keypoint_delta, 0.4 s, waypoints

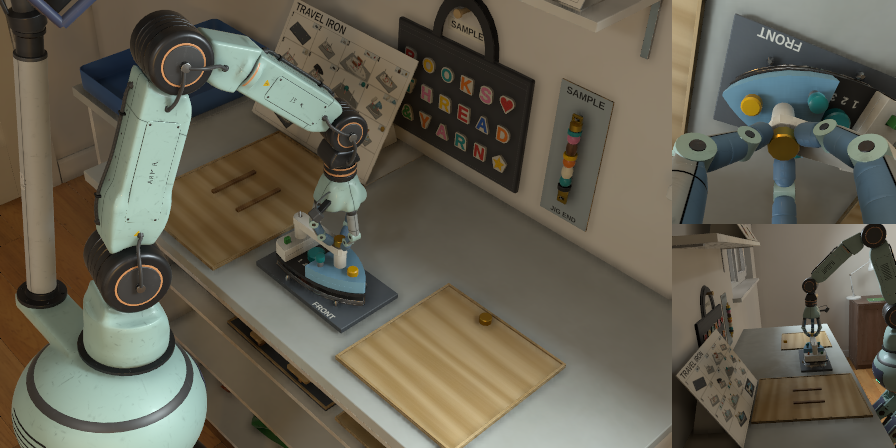R 12 1123 1373, 0 100 0, -52 1 85, 20, tips 0 -18 146, 15 9 146, -15 9 146. Base. Camera 1261, 0 62 78, 100 0 0

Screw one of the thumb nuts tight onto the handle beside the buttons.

R500500499471500512529499492t500510496i489494494m510493494
